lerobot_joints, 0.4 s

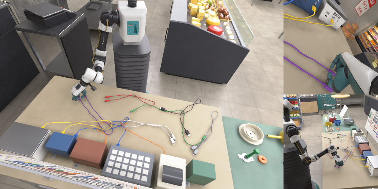R joints 12 17 99 -19 -95 55, 430 -423 12, -12 -6 -99, 46 -89 0, 6, tips 17 32 106, 18 62 108, 6 43 74, -10 40 66, -22 39 60. Torso joints 328. Base. Camera 1194 -143 910, -64 15 -75, 15 99 7
{"j1.pos": 11.8, "j2.pos": 17.0, "j3.pos": 99.0, "j4.pos": -18.9, "j5.pos": -95.2, "j6.pos": 55.2, "grip.pos": 6, "thumb_x.pos": 17.5, "thumb_y.pos": 31.8, "thumb_z.pos": 106.2, "index_x.pos": 18.1, "index_y.pos": 62.0, "index_z.pos": 108.0, "middle_x.pos": 5.9, "middle_y.pos": 43.4, "middle_z.pos": 74.0, "ring_x.pos": -9.8, "ring_y.pos": 40.1, "ring_z.pos": 66.1, "little_x.pos": -21.5, "little_y.pos": 39.3, "little_z.pos": 59.7, "t1.pos": 327.8, "forward.pos": 0.0, "left.pos": 0.0, "turn_left.pos": 0.0}

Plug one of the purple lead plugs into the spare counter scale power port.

{"j1.pos": 11.2, "j2.pos": 16.1, "j3.pos": 96.8, "j4.pos": -19.6, "j5.pos": -92.3, "j6.pos": 56.5, "grip.pos": 6, "thumb_x.pos": 17.7, "thumb_y.pos": 31.4, "thumb_z.pos": 106.2, "index_x.pos": 17.7, "index_y.pos": 61.8, "index_z.pos": 107.3, "middle_x.pos": 5.8, "middle_y.pos": 43.5, "middle_z.pos": 74.0, "ring_x.pos": -9.8, "ring_y.pos": 40.2, "ring_z.pos": 66.2, "little_x.pos": -21.3, "little_y.pos": 39.4, "little_z.pos": 59.7, "t1.pos": 327.8, "forward.pos": 0.0, "left.pos": 0.1, "turn_left.pos": 0.0}
